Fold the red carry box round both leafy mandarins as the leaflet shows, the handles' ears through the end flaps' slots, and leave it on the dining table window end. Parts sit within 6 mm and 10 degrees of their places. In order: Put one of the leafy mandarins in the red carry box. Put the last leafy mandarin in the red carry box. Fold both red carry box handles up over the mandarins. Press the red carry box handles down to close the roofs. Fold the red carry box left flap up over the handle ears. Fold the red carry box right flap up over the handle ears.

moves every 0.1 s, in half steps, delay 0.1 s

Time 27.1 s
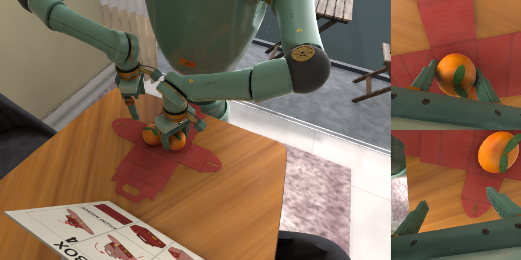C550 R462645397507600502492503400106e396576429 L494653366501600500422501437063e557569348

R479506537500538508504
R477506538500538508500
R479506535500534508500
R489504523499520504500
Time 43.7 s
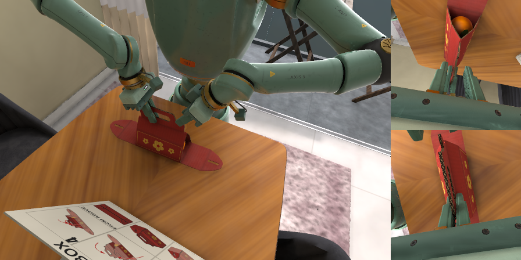C550 R478635371531594486460500408004e406557416 L498622363448582525457500410029e598568355

R500524502 L582538462487496470500
R500524502 L574554466487498468504
R500528502 L567570469487500468500
R500530502 L561580471487500466503
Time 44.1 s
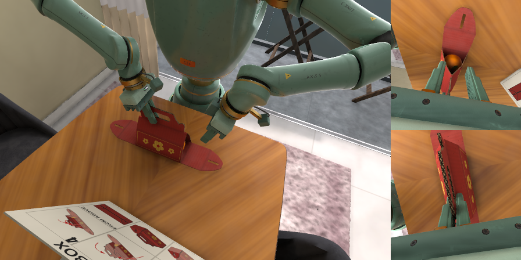C550 R478636371531594486460499408004e406558416 L518631355469594514459500409037e604564358

R500534502 L557588471485500466500
R500540502 L555590472485500466504
R501542504 L554588474485500468500
R501542506504502501509 L550582477486498470500
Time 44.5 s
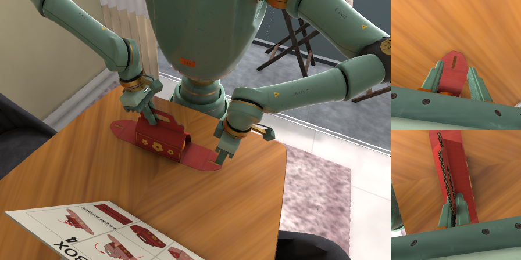C550 R478638370531594486460499408004e406558416 L530649349492600504459500409044e601568357

R501528504 L532560485492500481500
L511536494496500493500
R500514502 L502524500
R500516502 L500520500
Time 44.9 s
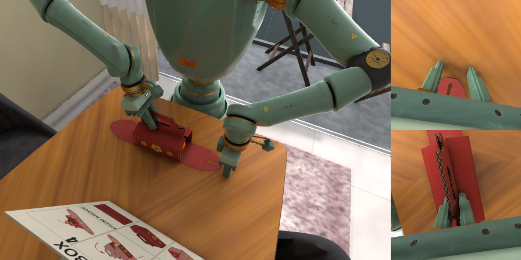C550 R478641371530594486460500409013e407561415 L535660346503600499459500409044e598573356

R500520502
R500524502500500500487
R500522500
R500516500
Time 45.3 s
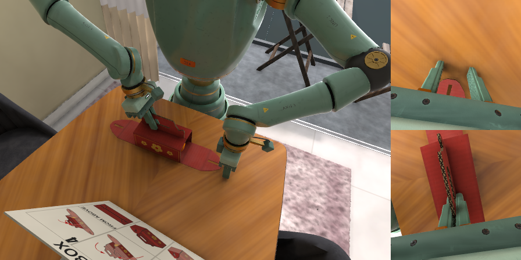C550 R478643371530594486460500409003e407562415 L535661346503600499459500409044e598574356

hold
R500510502
hold
hold
hold
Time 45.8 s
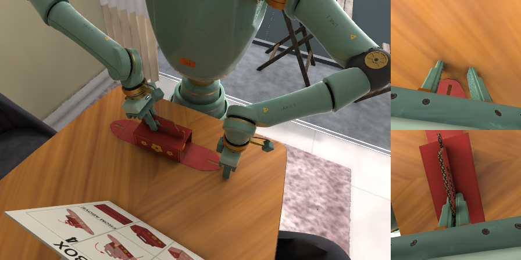C550 R478644371530594486460499408003e407562415 L535661346503600499459500409044e598574356

L495508505500500500480
L490504508500498500469
L490502508
L495502505
hold
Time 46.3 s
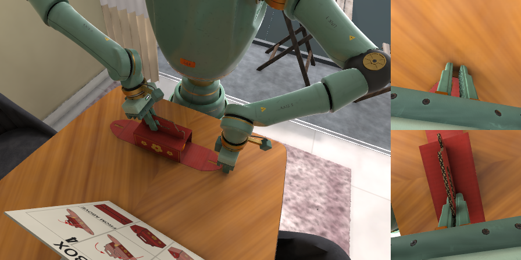C550 R478644371530594486460500408003e407562415 L534661347503600499460500408013e597574355

hold
L496504501
L493504504
L489504504
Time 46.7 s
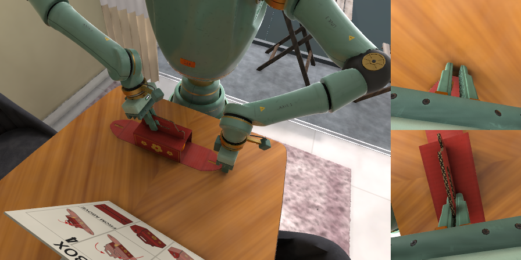C550 R478644371530594486460500408003e407562415 L534661348503600499460500408013e596574355

L489504504500500502500
L493502504505500513500e515490505
L495500503511500524500
L495496503513500532500
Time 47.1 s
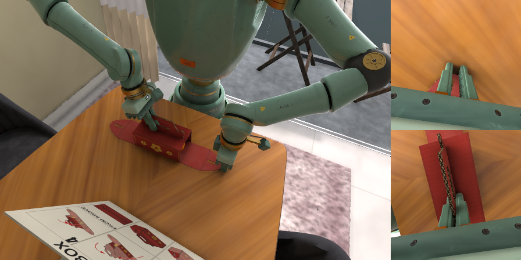C550 R477644371530594486460500408003e407562415 L532661348498600501460500408013e596574355

L495494503513500532500
L495492503513500530500
L495490503512500528500
L492488502510500527500
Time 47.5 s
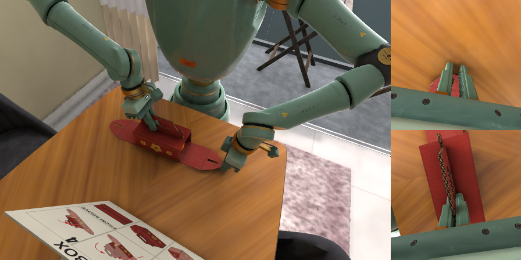C550 R477644371530594486460500409003e407562416 L532659349477597511460501409013e605573360

L490486502509500525500
L489484504508500519500
L487484505507500515500
L485478505506500517500
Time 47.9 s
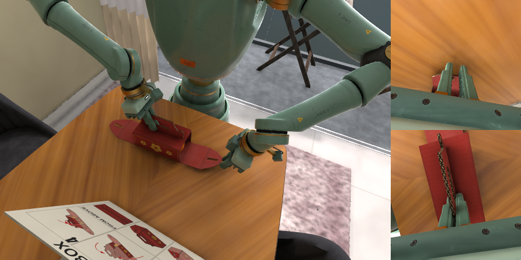C550 R477644371530594486460500409003e407562416 L531656349463591517460501409013e610573363

L485472507506500519500
L482466510508500521500
L474462512508500521500
L468460513511500524500
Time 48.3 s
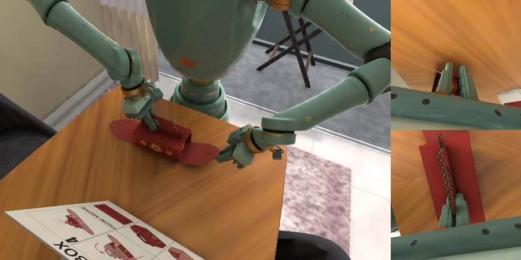C550 R477644371530594486459500409003e407562415 L527649351451584522459500409013e613572365

L464460514512500526500
L463464516509500523500
L459470519508500519500
L455474520
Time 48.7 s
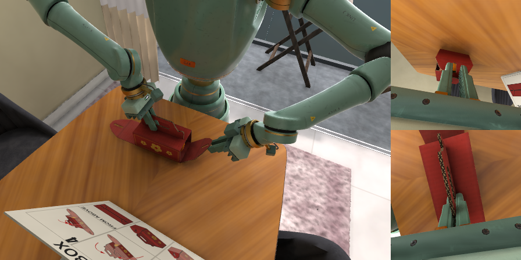C550 R477644371530594486459500409003e407562415 L520641354439574527460500408013e614572366

L454480522e480494484
L451484521e477492480
L453490520e473498479
L459498517e476500483
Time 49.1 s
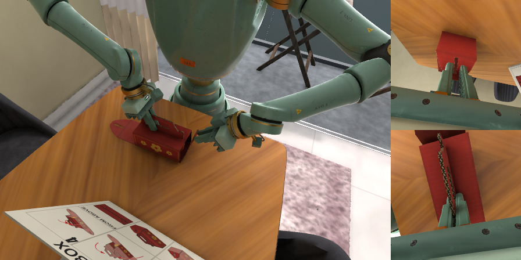C550 R477644371530594486459500409003e407562415 L509636359436571529460500409013e610573363

L464502516
L470504514
L478508511
L483512508
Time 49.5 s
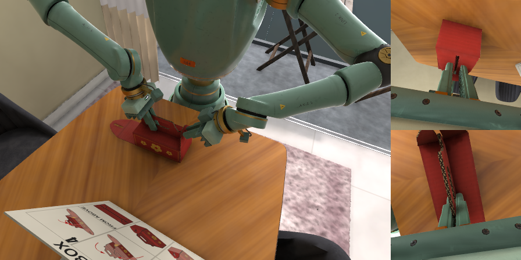C550 R477644371530594486459500409003e407562415 L502636362436571529459500409013e605574360

L485512507
L487512507
L491510504
L495508503
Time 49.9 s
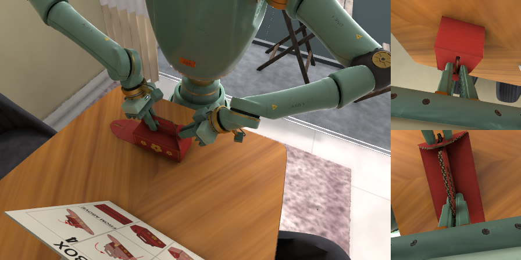C550 R477644371530594486459500409003e407562415 L499637363435571529460500409013e602575359

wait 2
L500504500
hold
R502504502
R502500502502500500518
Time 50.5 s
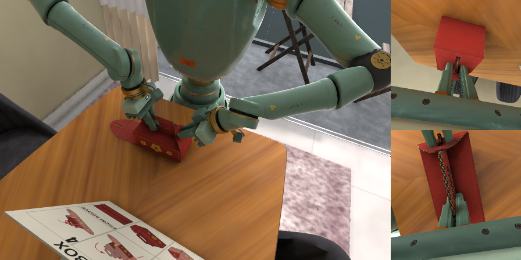C550 R477644371530594486460500409003e407562415 L498638363435571529460500409013e601576358

hold
hold
hold
R498500502
R483484508
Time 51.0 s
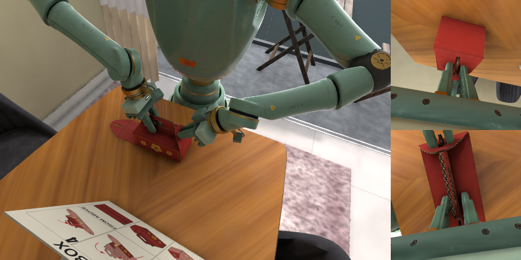C550 R478643371530594487460500409021e407562415 L498638363435571529460500409013e601576358

R463470516
R436476526
R417492534500498502500
R412508537501498506500e450474554
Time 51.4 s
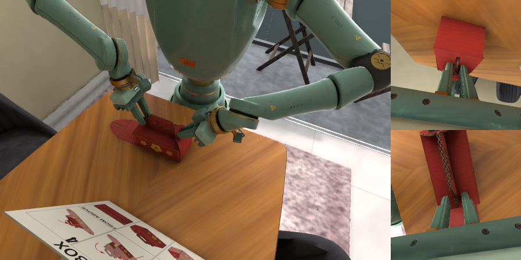C550 R468639375530594487459500409021e401558421 L499638363435571529460500409013e601576358

R414516539505500513495
R414526537511500522500
R414536537514500528497
R416544536515500532500
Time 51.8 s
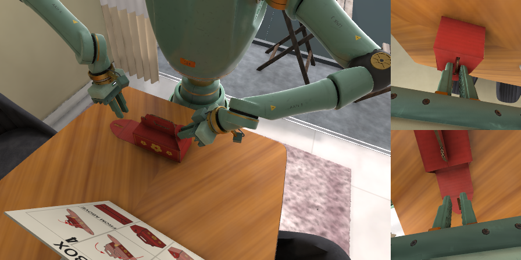C550 R449642383520598491460500408013e393554430 L498638363435571529460500409013e601576358

R421550533513500532500
R436562526512500528500
R455572518508500521500e506536491
R477558509505500513500e503536495
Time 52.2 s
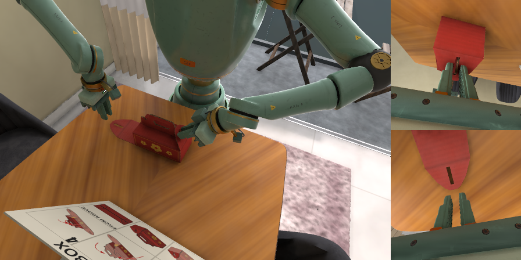C550 R434653390499600501460500408013e393554429 L498638363435571529460500409013e601576358

R493536504
R500524500
R502520500
R500512500
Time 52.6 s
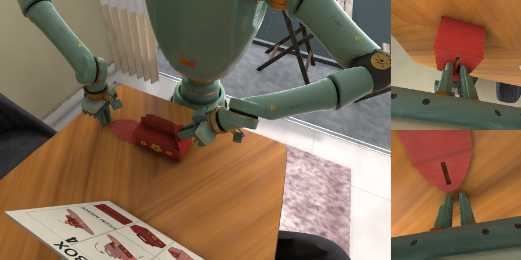C550 R432661390496600502460500408013e394561428 L498638363435571529460500409013e601576358

hold
hold
R509506502
R515500503
R518500500
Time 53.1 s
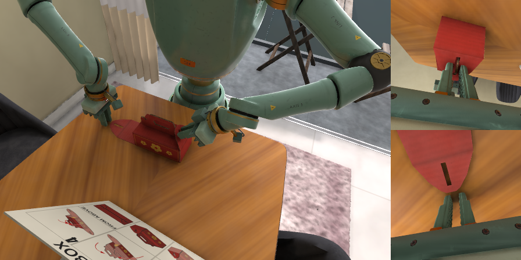C550 R433661391495600502460500408013e394562428 L498638363435571529460500409013e601576358

R514500497500500498500
R508498498495500487500
R506496499488500474500
R503494497485498468500
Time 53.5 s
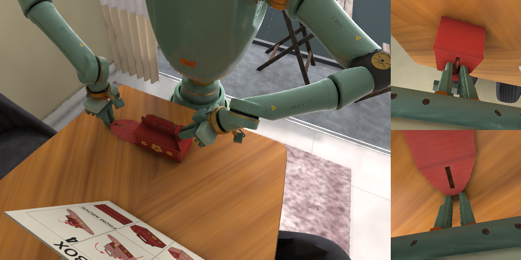C550 R435660390501600500460500408013e394562428 L499638363435571529460500409013e602576358

R503492497486498470500
R503490497487500470500
R503490497488500472500
R505488497489500476500
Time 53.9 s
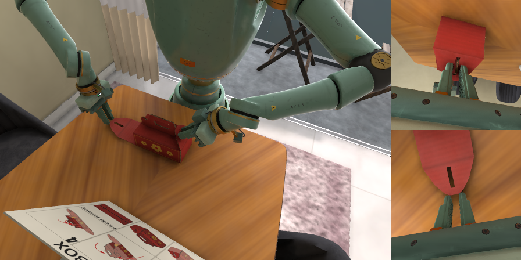C550 R436658390523597490460500408013e386565441 L499638363436571529460500409013e602576359

R507488496489500478500
R509486496492500481500
R509484496495500485500
R511480496493500485500
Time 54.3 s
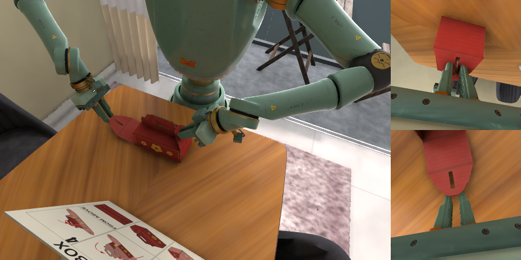C550 R437655389537592484460500408013e383567448 L499638363436571529460500409013e602576358

R513474495492500483500
R519466494492500479500
R527460490491500477500
R532460487491500475500
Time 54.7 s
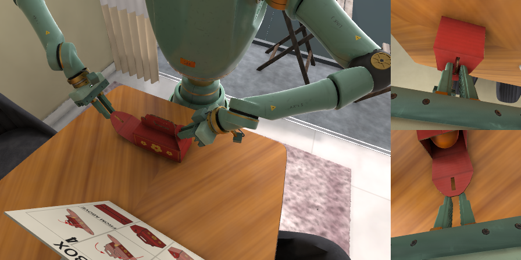C550 R441648388549585479460500408013e382568453 L499638363435571529460500409013e601576358

R536460484489500476500
R539464483489500478500
R541470483492500481500e501502496
R547474482496500489500
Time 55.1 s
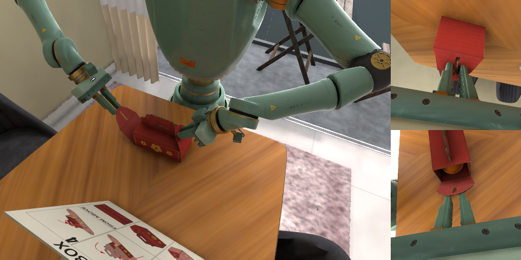C550 R448640385562574473460500408013e381570456 L498638363435571529460500409013e601576358

R549478479
R549486481
R547492482
R541496483
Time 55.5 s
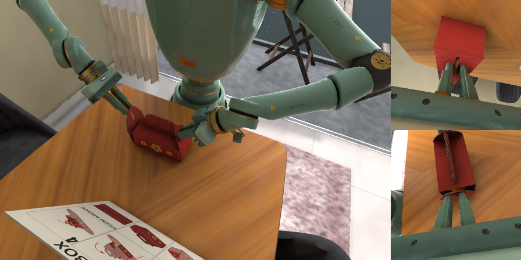C550 R459636380564572472460500408013e383569449 L498638363435571529460500409013e601576358

R536500486
R529506490
R523508491
R519512492
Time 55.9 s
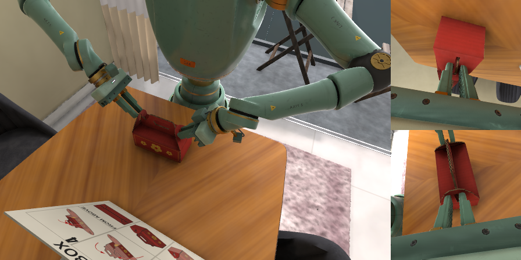C550 R466636377564572472460500408013e386569443 L498638363435571529460500409013e601576358

R515512493
R513512495
R509510496
hold
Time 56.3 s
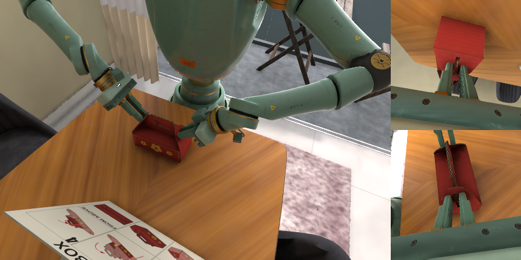C550 R469638376564572472460500408013e388571439 L498638363435571529460500409013e601576358

R502504500
hold
hold
R483482508 L519482492
R464460516500500500540 L537460484500500500540
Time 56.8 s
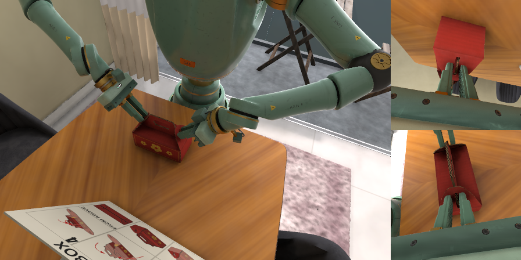C550 R469638376564572472460500408013e388571439 L499638363435571529459500409013e601576358

R454440522500500500540 L549440481500500500540
R452434525500500500540 L549434481500500502540
R448428523500498500540e475450554 L553428479500500502540
R450430523500498500540e479458556 L551428479500502500540
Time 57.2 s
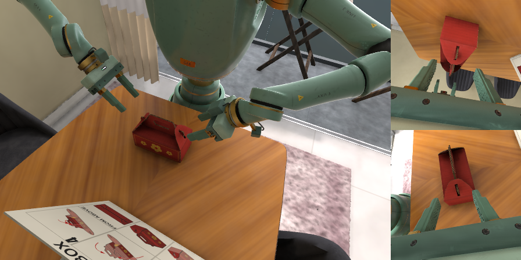C550 R459624380564572471460500409073e383565449 L509625359435571528460500408083e610570363

R470456514502498500522e487474535 L532456487500502500517
R491486506 L509486496
R498502498500500500500
hold
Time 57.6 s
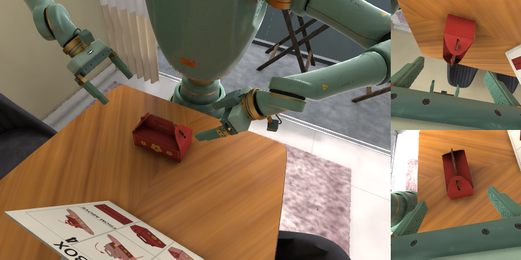C550 R453617382564572473460500408110e380559456 L514617356435571529460500409110e616565367

R500502502
hold
hold
hold
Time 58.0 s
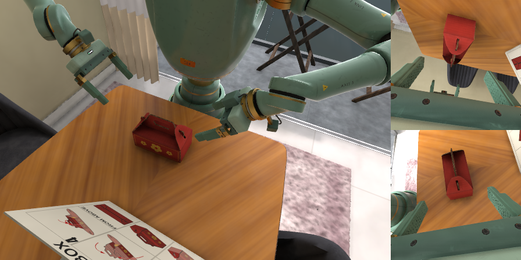C550 R453617382564572472460500408110e380559456 L514617356435571529459500409110e616565366

L500502502
hold
hold
hold
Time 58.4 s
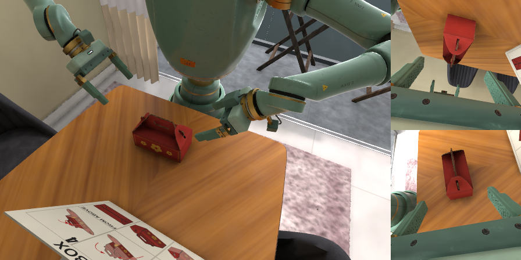C550 R453617382564572472460500408110e380559456 L514617356435571529459500409110e616565366

hold
hold
hold
hold
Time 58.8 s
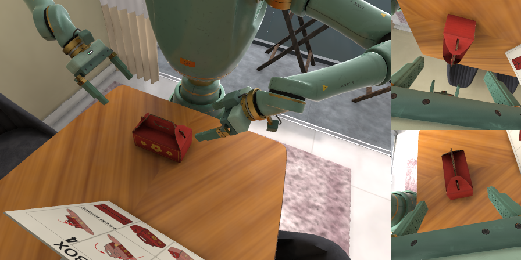C550 R453617382564572472460500408110e380559456 L514617356435571529459500409110e616565366

done
